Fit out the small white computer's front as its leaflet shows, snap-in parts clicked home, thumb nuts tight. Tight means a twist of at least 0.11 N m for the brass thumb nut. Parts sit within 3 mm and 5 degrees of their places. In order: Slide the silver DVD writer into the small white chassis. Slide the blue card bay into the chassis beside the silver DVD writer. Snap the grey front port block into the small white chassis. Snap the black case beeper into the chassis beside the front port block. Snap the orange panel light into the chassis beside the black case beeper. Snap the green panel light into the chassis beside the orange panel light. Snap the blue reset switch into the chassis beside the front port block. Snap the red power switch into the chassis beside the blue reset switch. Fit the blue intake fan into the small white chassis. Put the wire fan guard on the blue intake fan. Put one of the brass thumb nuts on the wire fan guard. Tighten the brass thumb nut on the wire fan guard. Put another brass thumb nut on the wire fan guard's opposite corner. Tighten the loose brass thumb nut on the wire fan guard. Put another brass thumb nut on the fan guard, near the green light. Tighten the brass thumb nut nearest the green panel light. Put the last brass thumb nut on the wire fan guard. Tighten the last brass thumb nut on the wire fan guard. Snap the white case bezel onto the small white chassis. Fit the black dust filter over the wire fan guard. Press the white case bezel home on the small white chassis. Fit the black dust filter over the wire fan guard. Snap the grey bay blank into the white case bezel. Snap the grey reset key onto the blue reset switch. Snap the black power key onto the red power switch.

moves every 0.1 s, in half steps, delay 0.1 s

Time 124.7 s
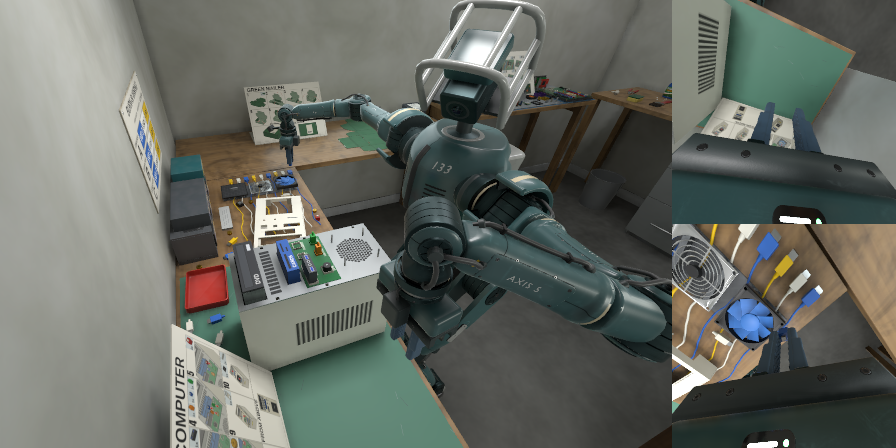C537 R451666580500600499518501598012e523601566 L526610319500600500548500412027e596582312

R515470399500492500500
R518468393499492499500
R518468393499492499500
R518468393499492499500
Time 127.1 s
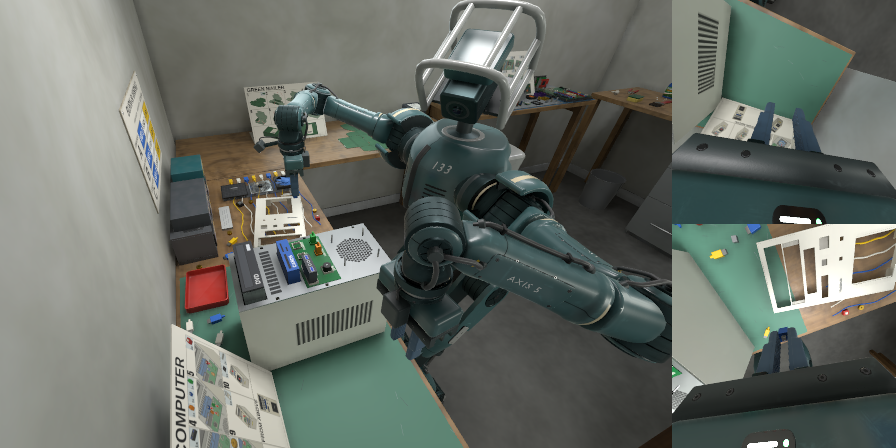C537 R471625449501600501481500598012e483581524 L526610319500600500548500412027e596582312

R516466395499490501500
R516466395499492501500
R518468393497492500500
R518468393497490500500
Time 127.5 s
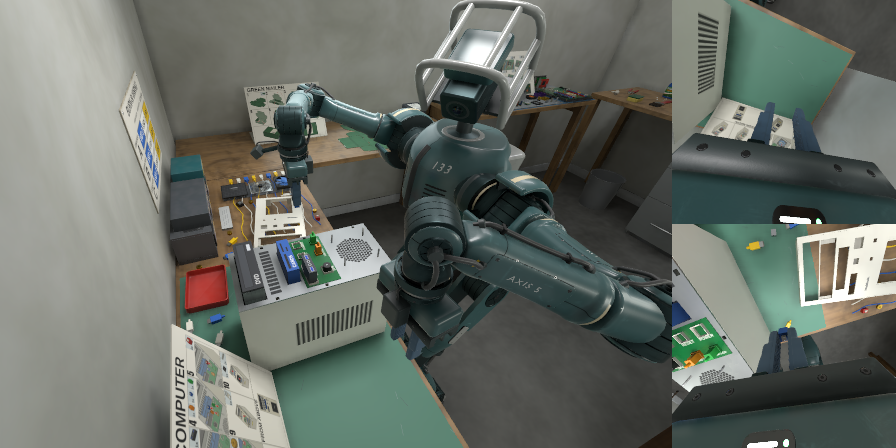C537 R474618426501600501475500597012e479576502 L526610319500600500548500412027e596582312

R516470395500490500500
R516472395500490500500
R518480393499492501500
R516490395499492501500
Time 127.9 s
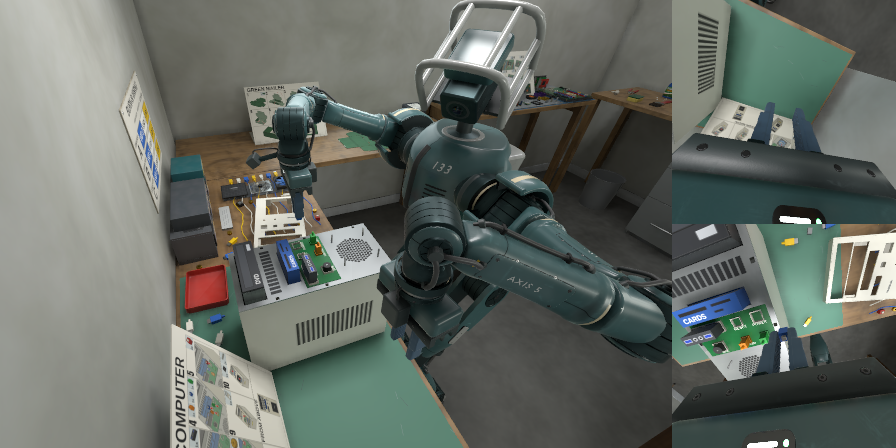C537 R478611404501600501468500595012e481572480 L526610319500600500548500412027e596582312

R514510409499494501500
R510530433499494501500
R504544463
R500544486
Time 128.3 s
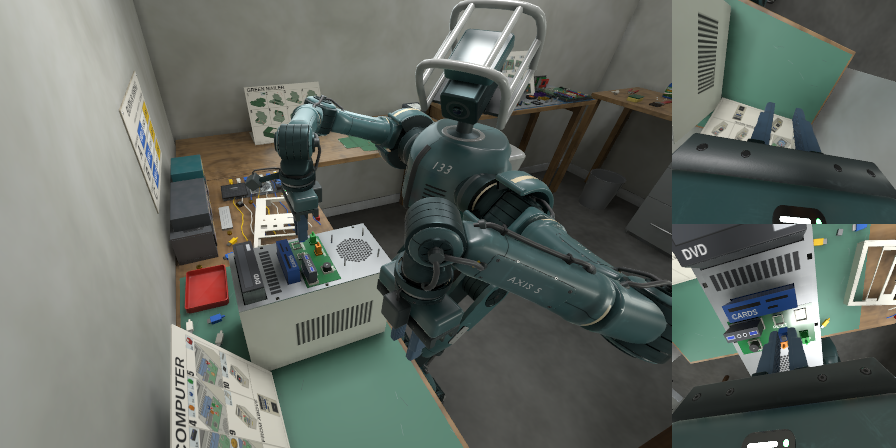C537 R480614387501600501463500593012e487573461 L526610319500600500548500412027e596582312

R499530499
hold
hold
R500500500
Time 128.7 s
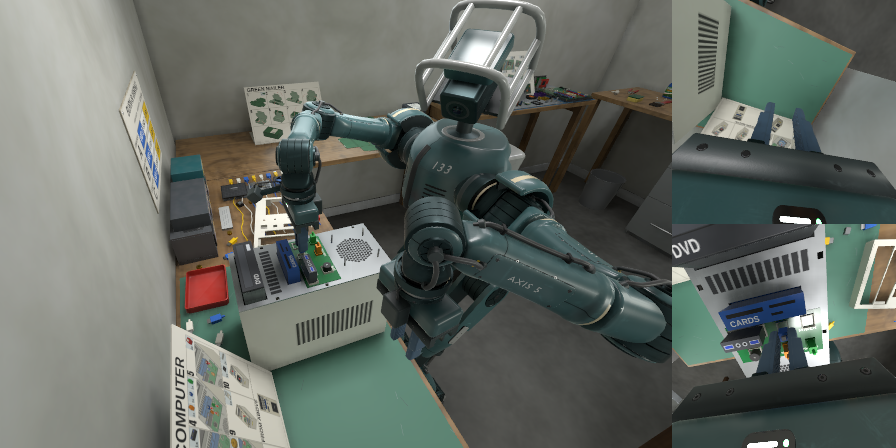C537 R480620387500600500463500593012e487576460 L526610319500600500548500412027e596582312

R500502500
R500512497
R498522496500502500500
R498528496
R499528499
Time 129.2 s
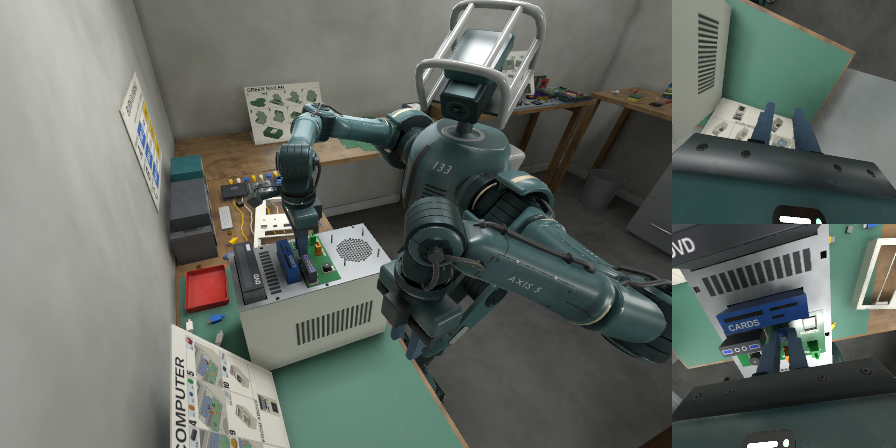C537 R480623386500600500464500593012e486577460 L526610319500600500548500412027e596582312

R500526500
R500534500
R500534500
R500528500
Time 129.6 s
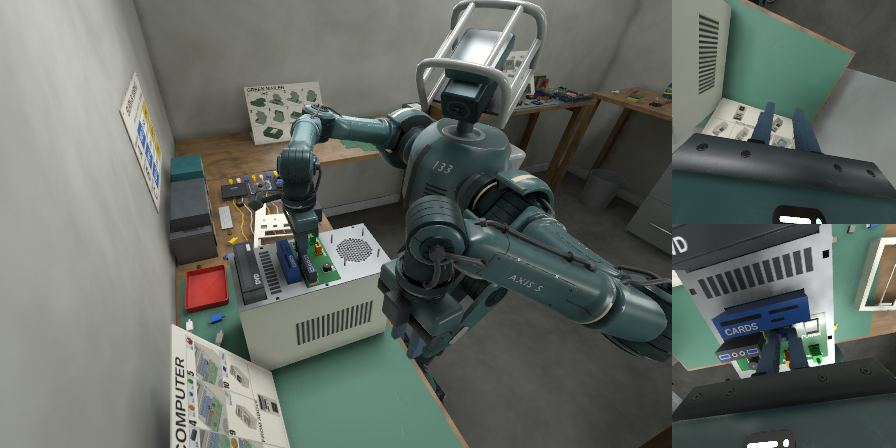C537 R480624386500600499464501593012e486578460 L526610319500600500548500412027e596582312

R500514500
R500500500
R500494500
R500490500
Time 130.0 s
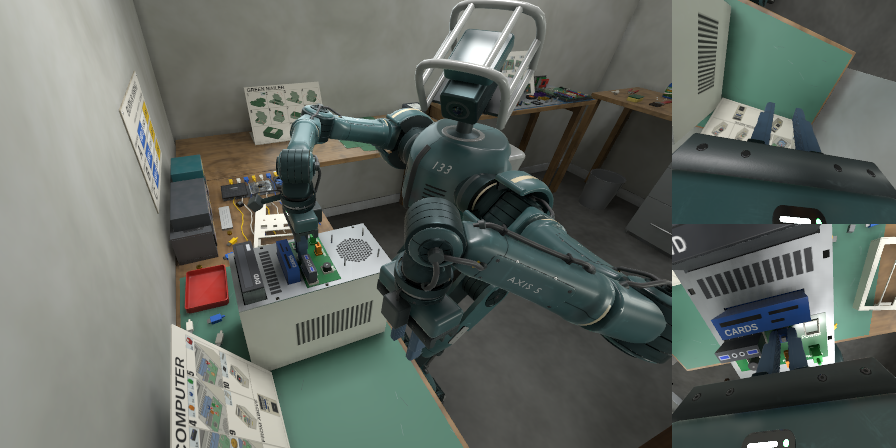C537 R480624386500600500464500593012e486578460 L526610319500600500548500412027e596582312

R500488500
hold
hold
R501500501
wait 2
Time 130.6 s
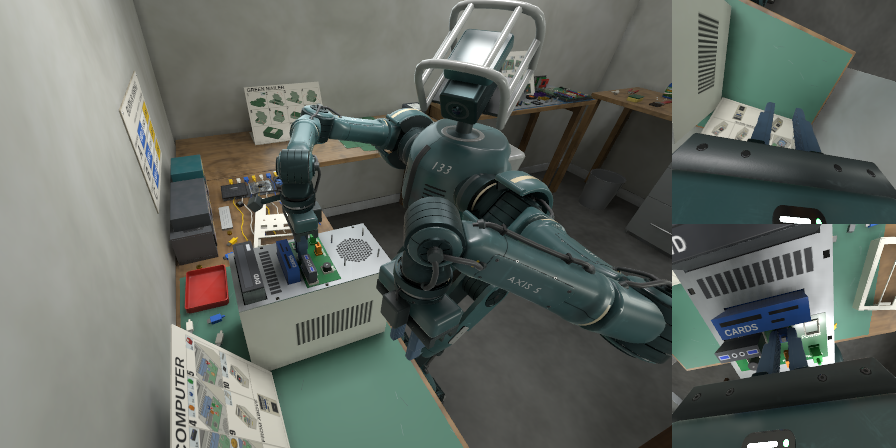C537 R480624386500600500464500593012e486578460 L526610319500600500548500412027e596582312

hold
R500500500500500500500
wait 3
R500500500500500500510
R500500500500500500509
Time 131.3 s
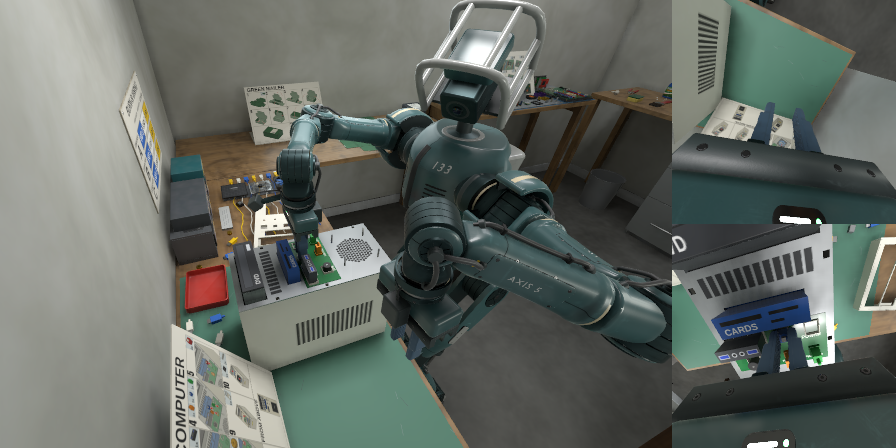C537 R480624386500600500464500593012e486578460 L526610319500600500548500412027e596582312

hold
hold
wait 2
R501468501501500499500
R502438507501500499511
